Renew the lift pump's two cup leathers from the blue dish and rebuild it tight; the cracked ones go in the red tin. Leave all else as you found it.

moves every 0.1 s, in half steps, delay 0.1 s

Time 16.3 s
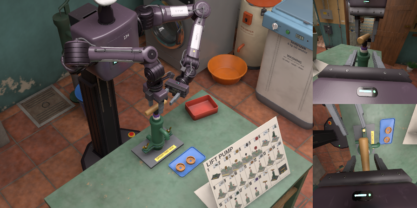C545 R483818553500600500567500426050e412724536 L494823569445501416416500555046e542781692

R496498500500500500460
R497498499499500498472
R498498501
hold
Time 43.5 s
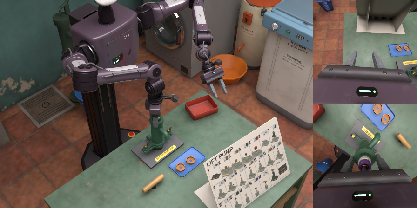C545 R483838553500600501493501400064e418745524 L562837591538570439415500447046e536771708

hold
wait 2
R496498497499470498500
R496498497499436498500e502484508
R496498497499412498500
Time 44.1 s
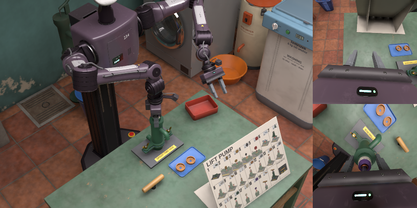C545 R483837553500600501517501401064e418743525 L562837591538570439415500447046e536771708

R496498497500400500500
R496498497498396501500e507478514
R497498499498394501500
R497498499500394500500
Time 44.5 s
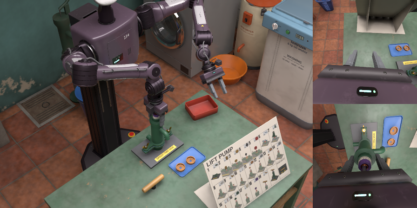C545 R483837552500600500582500442064e419739527 L562837591538570439415500447046e536771708

R496498500500394500500e503478516
R496498500500396500500
R496498500500396500500
R495498498500396500500e504476518
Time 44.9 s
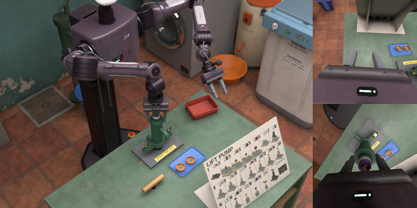C545 R484837552500600500598500519064e419735530 L562837591538570439415500447046e536771708

R493498499500394500500
R493498499499396498500e503494505
R493498499500396500500
R493498499500396500500e503500501
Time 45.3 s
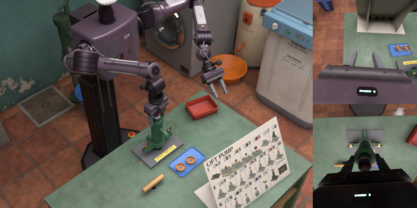C545 R484837553500600500554500584064e419731533 L562837591538570439415500447046e536771708

R493498499500396500500e502504499
R492498497500394500500
R492498497500394500500e504502500
R492498497501396502500
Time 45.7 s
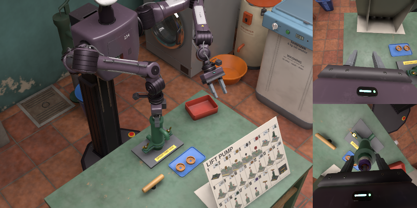C545 R484837553501600500476500597064e419731533 L562837591538570439415500447046e536771708

R491498495501396502500e505506497
R491498495498396501500e504502500
R491498495498396501500e504504500
R493498495498396501500e506500504
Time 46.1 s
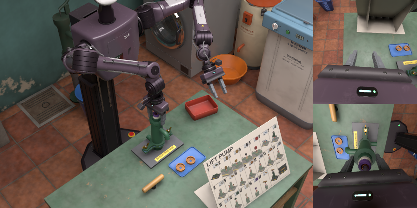C545 R484837553500600500413500550064e419731533 L562837591538570439415500447046e536771708

R493498495498398501500e506500504
R493498495498410501500e505502502
R493498495498426501512
R495498494498454501500
